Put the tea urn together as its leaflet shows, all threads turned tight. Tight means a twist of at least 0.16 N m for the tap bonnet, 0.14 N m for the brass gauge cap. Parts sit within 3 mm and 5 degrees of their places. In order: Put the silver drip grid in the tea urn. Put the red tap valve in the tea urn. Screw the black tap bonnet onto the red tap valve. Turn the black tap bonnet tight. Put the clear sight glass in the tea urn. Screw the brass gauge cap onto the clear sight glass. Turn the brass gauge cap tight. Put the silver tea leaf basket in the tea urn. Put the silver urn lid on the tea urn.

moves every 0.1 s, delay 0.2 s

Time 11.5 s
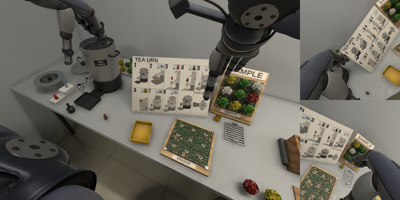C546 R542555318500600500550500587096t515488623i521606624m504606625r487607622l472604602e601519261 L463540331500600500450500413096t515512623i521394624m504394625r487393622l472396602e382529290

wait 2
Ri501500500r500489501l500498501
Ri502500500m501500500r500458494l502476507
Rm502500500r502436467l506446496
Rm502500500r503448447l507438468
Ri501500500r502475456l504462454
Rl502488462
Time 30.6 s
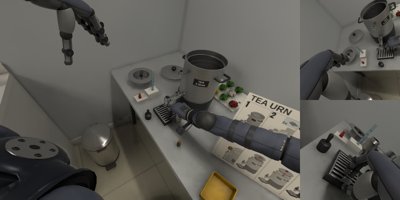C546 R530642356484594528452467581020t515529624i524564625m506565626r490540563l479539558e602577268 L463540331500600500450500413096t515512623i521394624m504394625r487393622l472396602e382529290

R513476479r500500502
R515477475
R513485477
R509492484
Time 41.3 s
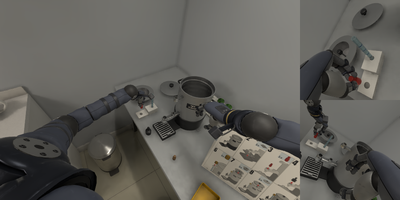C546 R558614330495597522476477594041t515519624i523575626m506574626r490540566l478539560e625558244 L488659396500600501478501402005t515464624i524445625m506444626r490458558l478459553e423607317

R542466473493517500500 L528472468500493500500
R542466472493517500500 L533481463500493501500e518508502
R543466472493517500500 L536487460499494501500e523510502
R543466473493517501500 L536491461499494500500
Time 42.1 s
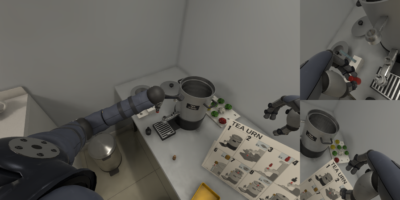C546 R595584305501600504526496596041t515519624i523575626m506575626r490540566l478539560e634541213 L514639368500600501496501400005t515464625i524445625m506444625r490458558l478459552e437612318

R506495498498502500500 L514513503
L507509503500500500500
L502504502
hold
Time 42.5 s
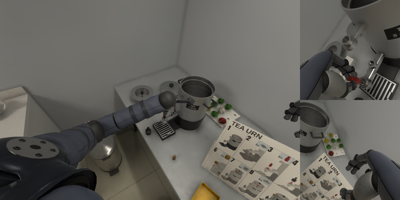C546 R601579301500600500534500594041t515519624i523575626m506575626r490540566l478539560e633539208 L522644366500600500499500400005t514464625i524445625m506444625r490458558l478459552e446615317

R500500499
hold
L500501500
L500503500498500499500
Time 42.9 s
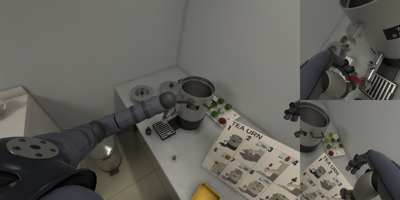C546 R601579301500600500534500594041t515519624i523575626m506574626r490540566l478539560e634539208 L523644367500600500499500400005t514464624i524445625m506444625r490458558l478459552e447615317

L500505500497500498500t502492498i498505499
L500506500
L500506500
L500505499
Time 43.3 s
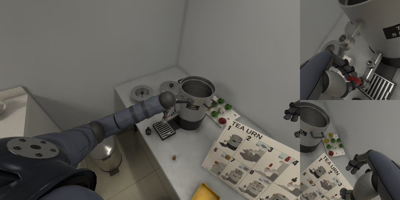C546 R601579301500600500534500594041t515519624i523575626m506575626r490540566l478539560e634539208 L523646367502600497498497400005t515464625i524444626m506444625r490458558l478459552e447616317

L500504500
L500504500
hold
hold
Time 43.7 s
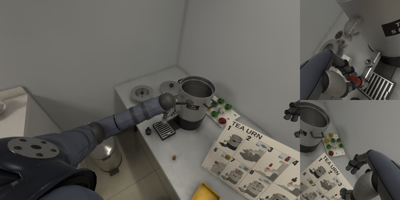C546 R601579301500600500534500594041t515519624i523575626m506575626r490540566l478539560e634539208 L523648367502600497499497400005t515464625i524444626m506444625r490458558l478459552e447616316

L500500500
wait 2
L500503500
L500507500
L500510500
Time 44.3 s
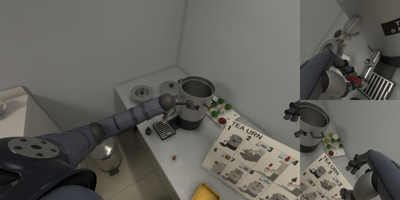C546 R601579301500600500534500594041t515519624i523575626m506574626r490540566l478539560e634539208 L523649367502600497499497400005t515464625i524444626m506444625r490458558l478459552e447617316

L499511500e498500500
L500509499
L500505500
hold
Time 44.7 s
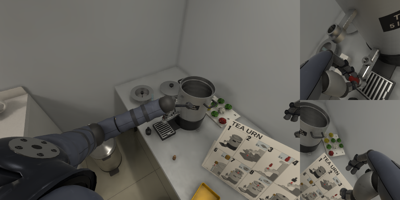C546 R601579301500600500534500594041t515519624i523575626m506575626r490540566l478539560e634539208 L523653367502600497498497400005t515464625i524444626m506444625r490458558l478459552e446617315

hold
Lm500502499
hold
Lt502494498i499504498m500502500
